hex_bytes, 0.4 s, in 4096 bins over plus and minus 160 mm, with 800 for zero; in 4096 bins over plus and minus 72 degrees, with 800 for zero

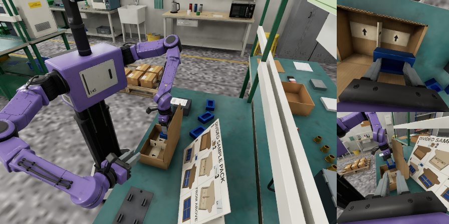R -136 564 424, 49 26 83, 86 0 -51, 22. L -7 702 707, 12 99 -4, 31 0 95, 59. Base. Camera 820, 0 63 77, 100 0 0

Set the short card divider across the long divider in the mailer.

7D17CB89E84A7BF793A158348C6802800800800440800800800
